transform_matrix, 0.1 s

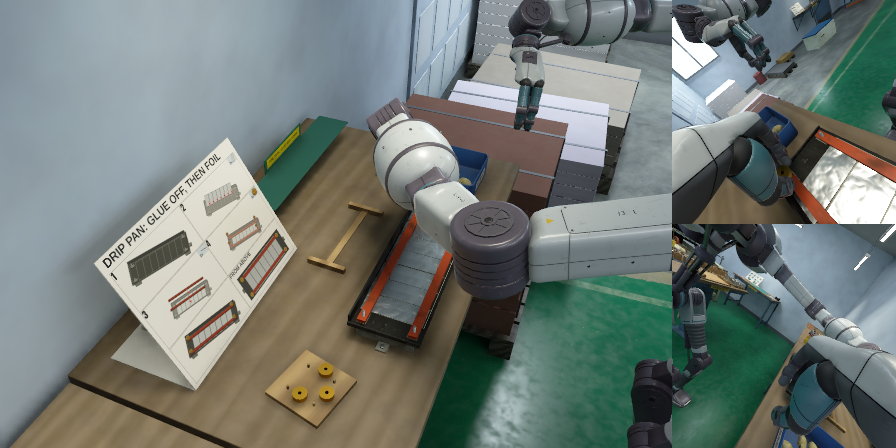R 547 -289 189, -6 27 -96, -17 94 28, 35, tips 21 31 153, 29 85 155, 6 86 155. L 714 -62 79, 1 0 -100, 37 93 0, 17, tips 21 -38 153, 30 -75 155, 6 -76 154. Base. Camera 425 1113 962, 31 -71 -64, -92 -40 0
right matrix: -0.984 -0.170 -0.056 0.547 -0.179 0.945 0.274 -0.289 0.006 0.280 -0.960 0.189; gripper: 0.035; thumb: 0.021 0.031 0.153; index: 0.029 0.085 0.155; middle: 0.006 0.086 0.155
left matrix: -0.927 0.374 0.006 0.714 0.374 0.927 0.003 -0.062 -0.004 0.005 -1.000 0.079; gripper: 0.017; thumb: 0.021 -0.038 0.153; index: 0.030 -0.075 0.155; middle: 0.006 -0.076 0.154
base: 0.000 0.000 0.000

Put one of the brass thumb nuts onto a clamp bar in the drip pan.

right gripper: 0.034; middle: 0.006 0.085 0.155
left matrix: -0.927 0.375 0.004 0.713 0.375 0.927 0.003 -0.065 -0.003 0.004 -1.000 0.076; gripper: 0.002; thumb: 0.023 -0.055 0.148; index: 0.029 -0.064 0.151; middle: 0.006 -0.071 0.152
